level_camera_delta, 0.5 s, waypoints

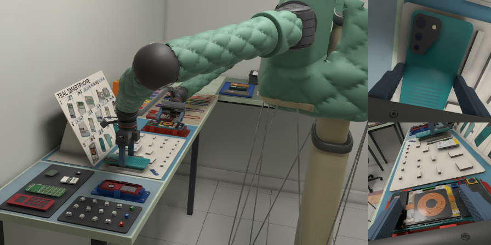R -28 674 1930, -21 33 -92, -98 0 22, 90. L -167 684 1506, 1 100 1, 23 -1 97, 77. Base. Camera 723, 2 33 94, 100 -7 0

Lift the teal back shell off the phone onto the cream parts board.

R501512501501500499500 L496514491500500500515
